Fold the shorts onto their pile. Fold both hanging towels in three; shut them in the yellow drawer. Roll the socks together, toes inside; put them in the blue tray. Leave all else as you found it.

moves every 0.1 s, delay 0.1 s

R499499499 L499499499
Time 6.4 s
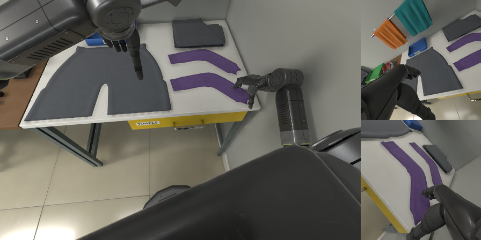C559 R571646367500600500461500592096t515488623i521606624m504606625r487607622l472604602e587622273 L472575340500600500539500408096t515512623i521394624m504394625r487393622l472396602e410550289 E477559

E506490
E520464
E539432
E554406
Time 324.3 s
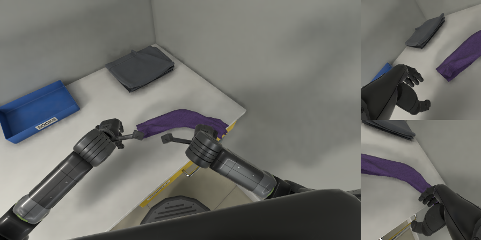C556 R519645319500600500524500597052t515513624i521581625m504580625r487581622l473583609e581626267 L447640324498600509526509404048t515485625i521421625m504422625r487421621l473419609e399616243 E490556

R503499503500495500500t500508500i500496500m500498500
R506499505500491500500t500502500i500499500m500499500l500498500
R509499508501488500500t500507500i500496500m500497500
R512500510501485500500t500498500i500499500m500499500
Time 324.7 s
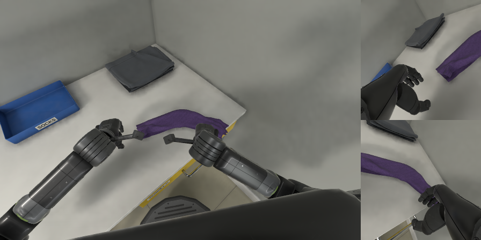C556 R520645321500600500517500599046t515518624i521578625m504579625r487579622l473580609e584625267 L447640324498600509526509404048t515485625i521421625m504422625r487421621l473419609e399616243 E490556

R514500511501482501500
R514500511501481501500i500501500
R513499511501481500500 L500500500
R513499511501481500500
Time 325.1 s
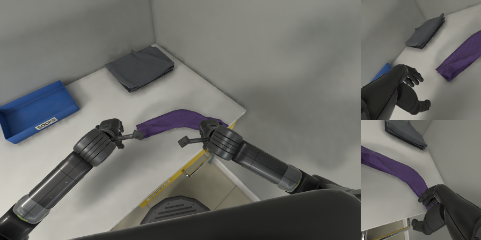C556 R525645325499600501492499600046t515516624i521577625m504578625r487579622l473580609e598618268 L447640324498600509526509404048t515485625i521421625m504422625r487421621l473419609e399616243 E490556

R513499510501481501500
R513499509500481501500
R513499510501481501500
R512500510501482501500
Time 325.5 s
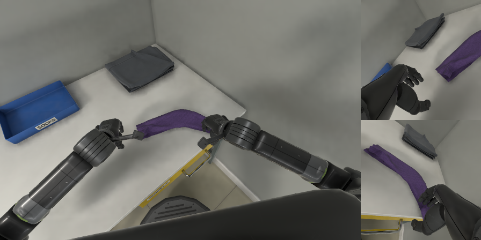C556 R531645329499600502464498593047t515516624i521578625m504578625r487579622l473580609e611607270 L447641323498600509526509404048t515485625i521421625m504422625r487421621l473419609e399616243 E490556

R512500509502482502500
R513500508503482503500
R513500507504482505500
R513500507504483506500
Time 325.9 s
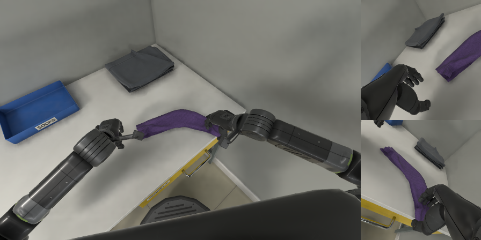C556 R536646333495600504440494580047t515516624i521578625m504578625r487579622l473580609e621595271 L447641323498600509526509404048t515485625i521421625m504422625r487421621l473419609e399616243 E490556

R514501506504483506500
R514501506504483506500
R514501506504483506500
R513500505504485505500
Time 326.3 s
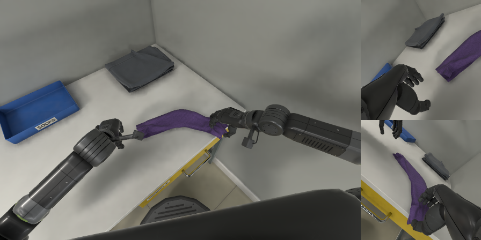C556 R542646336485599508423484561047t515516624i521578625m504578625r487579622l473580609e627582272 L447641323497600509526509404048t515485625i521421625m504422625r487421621l473419609e399616243 E490556

R511501504504486505500
R510501503504485505500
R510501503504484505500e497514493
R510501501505486508500e497517489
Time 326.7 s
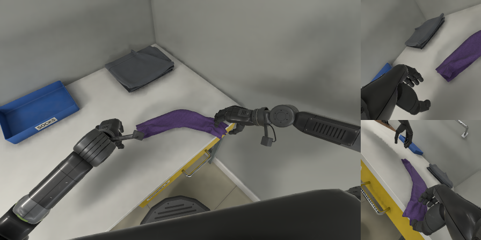C556 R547647338476597510413474542047t515516624i521578625m504578625r487579622l473580609e629577273 L447641323497600509526509404048t515485625i521421625m504422625r487421621l473419609e399616243 E490556

R511503499505493513500
R512503499506499516500
R512505499507502518500
R513506498507503518500e487535471
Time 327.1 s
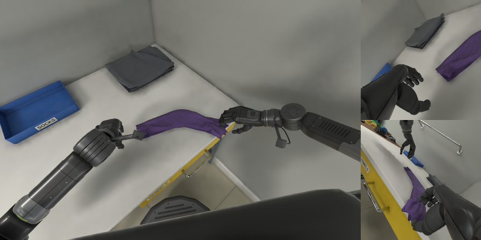C556 R551647338459590514415457529047t515516624i521578625m504578625r487579622l473580609e628585266 L447641323498600508526509404048t515485625i521421625m504422625r487421621l473419609e398616243 E490556

R513507497507503517500e480541470
R512509496507502517500e473544472
R511510495506502517500e468543479
R510509495506502517500e467538485
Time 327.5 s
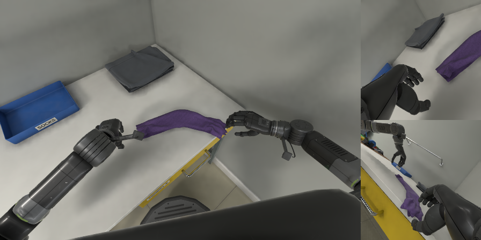C556 R557650338438574525430433526047t515516624i521578625m504578625r487579622l473580609e620601254 L447641324498600509526509404048t515485625i521421625m504422625r487421621l473419609e398616243 E490556

R509509495505502515500e470530492
R506507496504501512500e475522498
R503505497503500508500e482515500
R501503499501500504500e489509501
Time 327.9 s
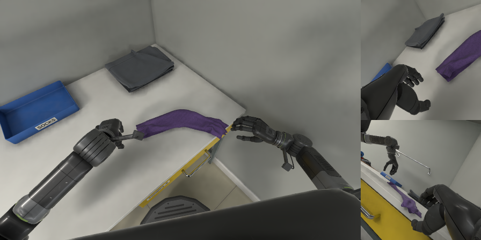C556 R561653336424556532448417522047t515516624i521578625m504578625r487579622l473580609e607614250 L447640324497600509526509404048t515485625i521421625m504422625r487421621l473419609e398616243 E490556

hold
hold
hold
hold
hold
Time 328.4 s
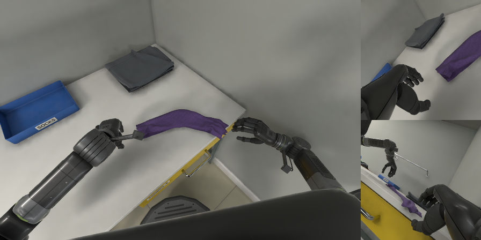C556 R561653335422553533451415521047t515516624i521578625m504578625r487579622l473580609e605616250 L447640324497600509526509404048t515485625i521421625m504422625r487421621l473419609e399616243 E490556

R498499500
hold
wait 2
R497499502
R495500503500501500500
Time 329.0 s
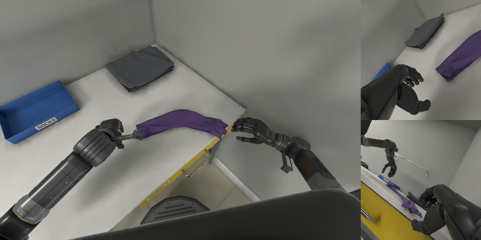C556 R561653335422553533451415521047t515516624i521578625m504578625r487579622l473580609e605616250 L447640323497600509526509404048t515485625i521421625m504422625r487421621l473419609e399616243 E490556

R490502505500503500500
R487504506500504500500
R485505507500504500500
R484506508500505500500
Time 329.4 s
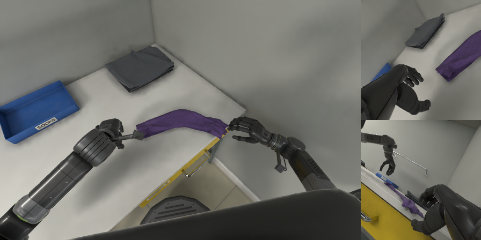C556 R557655337423553536452415523047t515516624i521578625m504578625r487579622l473580609e602618249 L447640323497600509526509404048t515485625i521421625m504422625r487421621l473419609e399616243 E490556

R483507507500505500500
R484508507500504500500
R487509506500503499500
R490510505500502499500
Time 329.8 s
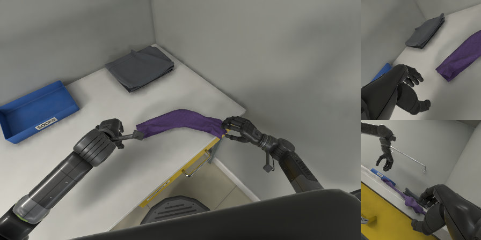C556 R550658341425553541454415526047t515516624i521578625m504578625r487579622l473580609e597621249 L447640323497600509526509404048t515485625i521421625m504422625r487421621l473419609e399616243 E490556

R493508504
R497505502500501500500
R499503501
hold
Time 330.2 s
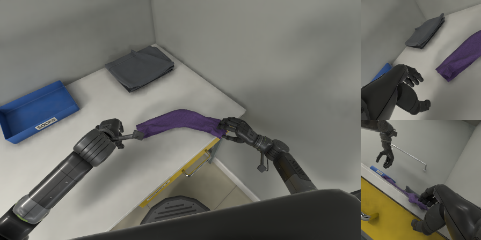C556 R548661342426553542454415527047t515516624i521578625m504578625r487579622l473580609e594623250 L447640323498600509526509404048t515485625i521421625m504422625r487421621l473419609e399616243 E490556

hold
R500499500
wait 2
R501500500
R503500499
R505499498
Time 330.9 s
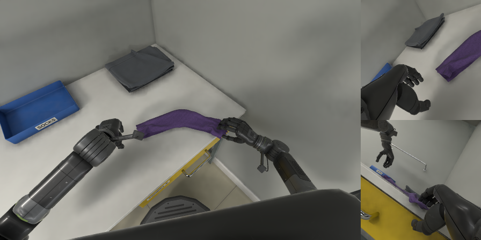C556 R548662342427553542454415527047t515516624i521578625m504578625r487579622l473580609e594623250 L447640323498600509526509404048t515485625i521421625m504422625r487421621l473419609e399616243 E490556

R506499497
R505499497
R505500497
R505500497e505497499
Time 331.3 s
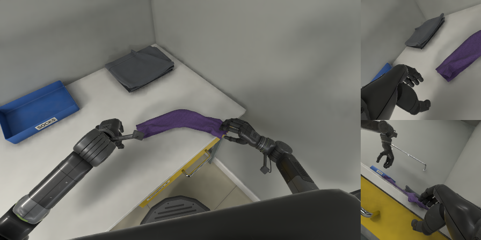C556 R551661340427553542454415527047t515516624i521578625m504578625r487579622l473580609e595622249 L447640323497600509526509404048t515485625i521421625m504422625r487421621l473419609e399616243 E490556

R504500498
R503499499
hold
R500499500
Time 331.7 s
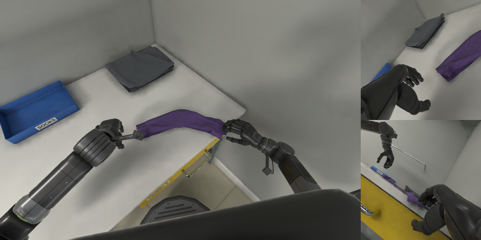C556 R553662339427553542454415527047t515516624i521578625m504578625r487579622l473580609e597622249 L447641324497600509526509404048t515485625i521421625m504422625r487421621l473419609e399616243 E490556

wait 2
R499498500t500503500i500496500m500496500r500496500l500496500
R498496500t500504500i500495500m500495500r500494500l500495500
R497493500500500499500t500504500i500495500l500495500
R496490501499500499500t500504500i500495500m500495500r500494500l500495500
R495490501499500498500i500495500m500495500r500494500l500495500
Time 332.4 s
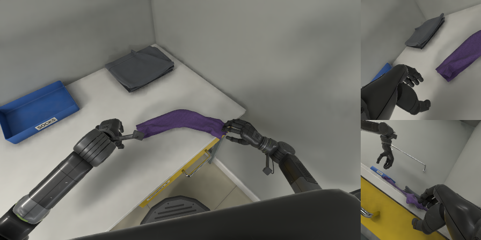C556 R552660339427553542454415527039t515519624i521573625m504574625r487574622l473575609e597621248 L447641323497600509526509404048t515485625i521421625m504422625r487421621l473419609e399616243 E490556

R493491501499500497500t500503500i500495500m500495500r500494500l500495500
R494493501499500498500t500503500i500495500m500495500r500494500l500495500
R496495501499500499500t500503500i500495500m500495500r500494500l500495500
R498498501499500499500t500504500i500495500m500495500r500494500l500495500
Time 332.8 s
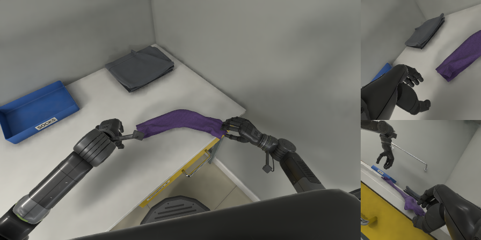C556 R550656340428556541451417528030t515523624i521567625m504568625r487566622l473569609e599620246 L447641324497600509526509404048t515485625i521421625m504422625r487421621l473419609e399616243 E490556

Ri500495500m500495500r500494500l500495500
R499499500t499504500i500495500m500495500r500494500l500495500
Rt499504500i500495500m500495500r500494500l500495500
Rt500504500i500495500m500495500r500494499l500495500
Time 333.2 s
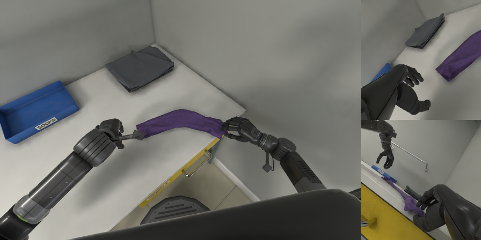C556 R550656340429557541450418529019t515527624i521561626m504561625r487559622l473563609e599620246 L447641324497600509526509404048t515485625i521421625m504422625r487421621l473419609e399616243 E490556

Rt500504500i500494500m500495500r500494499l500495500
Rt500505500i500494500m500495500r500494500l500495500
Ri500494500m500495500r500495500l500495500
Rt500505500i500494499m500495500r500496500l500495500
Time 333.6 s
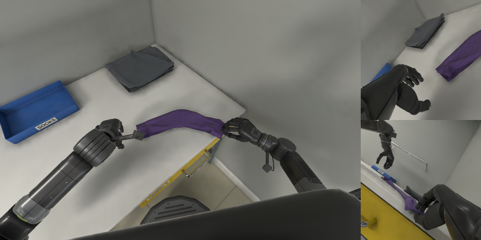C556 R550656340429557541450418529008t515532624i521554626m504555625r487551622l473556609e600620246 L447641324497600509526509404048t515485625i521421625m504422625r487421621l473419609e399616243 E490556

Rt500505500i500494498m500495500l500495500
Rt500505500m500495500l500496500
Rt500506500l500497500
Ri500497499m500496499
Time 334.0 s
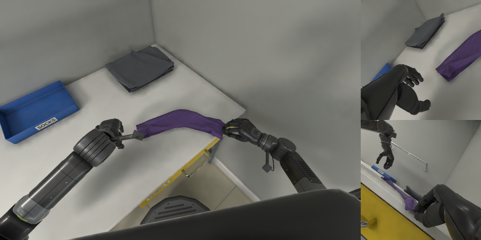C556 R550656340429557541451418529000t515535625i521550625m504550626r487547622l473550609e599620246 L447641324497600509526509404048t515485625i521421625m504422625r487421621l473419609e399616243 E490556

Rt501508498m500496498
Rt501513496i499494498m500494497
Rt501514495i499492497
Rm501494497
R500501501
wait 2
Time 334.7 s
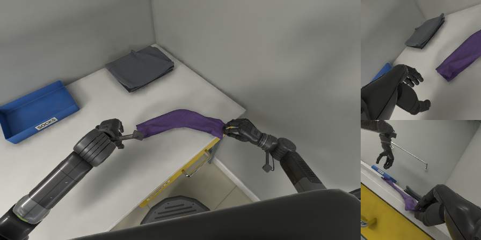C556 R550656340429557541451418529000t514536625i522550625m503550627r487547622l473549609e600620246 L447641324498600509526509404048t515485625i521421625m504422625r487421621l473419609e399616243 E490556

hold
R500499500499500498500t502520493i498490496m501492496
R499498500498500496500t503525491i498487495m501491496
R498496501495500492500t503525490m501491495
R498493501493500489500t503525490
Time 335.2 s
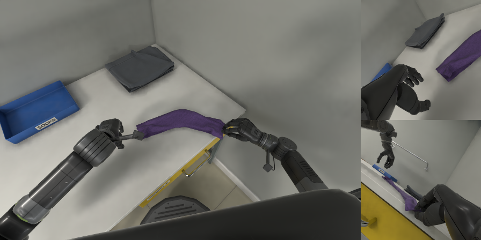C556 R550656340430560540448420530000t514537625i522549625m504550627r487547622l473549609e601619246 L447641324498600509526509404048t515485625i521421625m504422625r487421621l473419609e399616243 E490556

R498491502492500486500e530477504
R497490502491500485500e534471511
R496490503491500484500
R495490503491500484500
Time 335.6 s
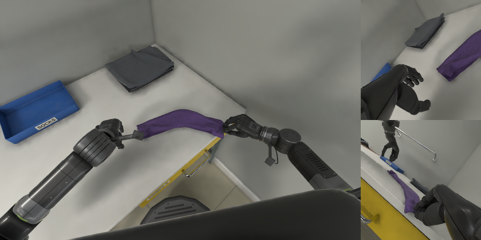C556 R549653340444576532434435538000t514537625i525548625m503549627r487547622l473549609e612610248 L447640324497600509526509404048t515485625i521421625m504422625r487421621l473419609e399616243 E490556

R494491503491500484500
R494491503491499483500
R494491504491499483500
R493491504490500484500
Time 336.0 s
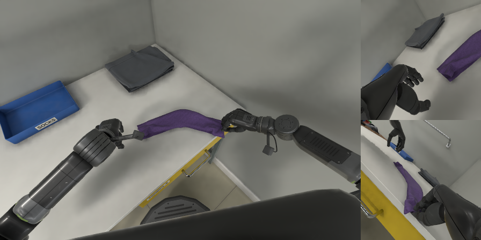C556 R548650340464591520420459545000t514537625i524548625m503549626r487547622l473549609e625593261 L447640324497600509526509404048t515485625i521421625m504422625r487421621l473419609e398616243 E490556

R492493504490500484500
R492495504491500484500
R492496504491500483500
R492497505490500483500
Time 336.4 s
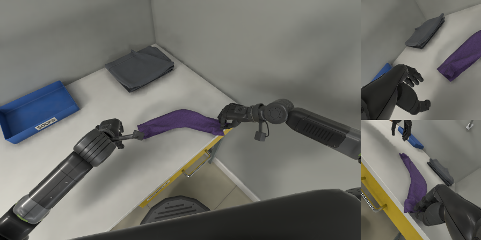C556 R546648342487599507413485548000t514537625i524547625m503549626r487547622l473549609e625586274 L447641323497600509526509404048t515485625i521421625m504422625r487421621l473419609e399616243 E490556

R491498505491500483500
R490499506491499483500
R490499505491499484500
R489499505491499484500
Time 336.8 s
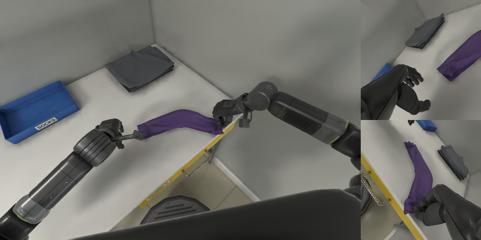C556 R543648343512599493413514547000t514537625i524547625m503549626r487547622l473549609e616591285 L447640323497600509526509404048t515485625i521421625m504422625r487421621l473419609e399616243 E490556

R489500505491499483500
R488500506491499483500
R488501506491500483500
R487502507491500483500
